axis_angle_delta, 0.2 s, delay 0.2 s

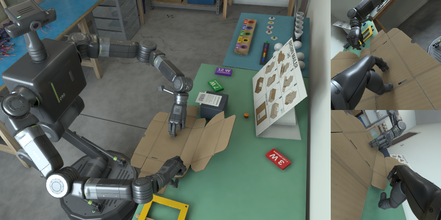R 637 -128 833, 48 37 -80, -1 91 41, 29, tips 16 17 107, 16 77 107, 6 43 74, -10 40 66, -21 39 60. L 534 108 817, 0 0 -100, -2 100 0, 44, tips 14 -17 124, 24 -77 125, 7 -77 125, -10 -40 66, -21 -39 60. Base. Camera 873 -703 1825, -30 64 -70, 94 34 -9

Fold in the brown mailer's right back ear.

right position: 0.5 3.7 -0.5; rotation: -0.83 0.33 -0.46 4.2; gripper: 2.9; thumb: 0.0 0.0 0.0; index: 0.0 0.0 0.0; middle: 0.0 0.0 0.0; ring: 0.0 0.0 0.0; little: 0.0 0.0 0.0
left position: -0.1 0.1 -0.9; rotation: 0.17 -0.97 -0.18 0.1; gripper: 4.5; thumb: -0.2 0.0 0.0; index: -0.1 0.0 0.0; middle: -0.1 0.0 0.0; ring: 0.0 0.0 0.0; little: 0.0 0.0 -0.1
base: 0.0 0.0 0.0
